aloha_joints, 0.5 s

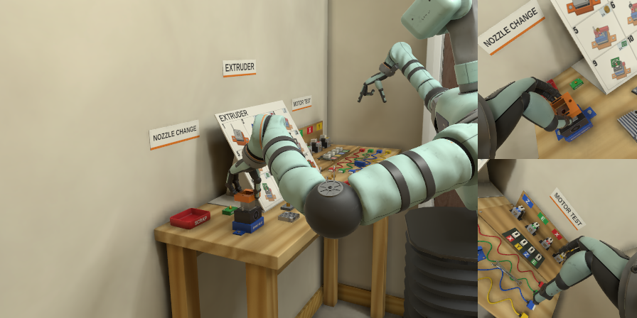R joints -8 85 73 56 115 -120 9, 293 -761 234, 0 0 -100, 97 -23 0, 61, tips 13 -11 103, 13 89 104, 5 37 63. L joints 70 48 -41 104 83 -86 77, 579 77 88, -7 -27 -96, -97 26 0, 35, tips 13 -15 104, 19 -63 105, 4 -64 105. Torso joints 164. Base. Camera 295 1050 404, 29 -93 -22, -96 -29 -4
[1.220, 0.842, -0.723, 1.821, 1.446, -1.507, 1.349, 0.44, 0.013, -0.015, 0.104, 0.019, -0.063, 0.105, 0.004, -0.064, 0.105, -0.137, 1.484, 1.274, 0.972, 2.006, -2.097, 0.163, 0.75, 0.013, -0.011, 0.103, 0.013, 0.089, 0.104, 0.005, 0.037, 0.063, 0.164, 0.000, 0.000, 0.000]

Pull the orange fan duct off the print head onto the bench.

[1.249, 0.850, -0.720, 1.821, 1.480, -1.528, 1.361, 0.26, 0.020, -0.061, 0.080, 0.017, -0.031, 0.092, 0.004, -0.045, 0.099, -0.138, 1.484, 1.274, 0.972, 2.006, -2.098, 0.163, 0.76, 0.013, -0.010, 0.103, 0.014, 0.089, 0.104, 0.005, 0.037, 0.062, 0.164, 0.000, 0.000, 0.000]
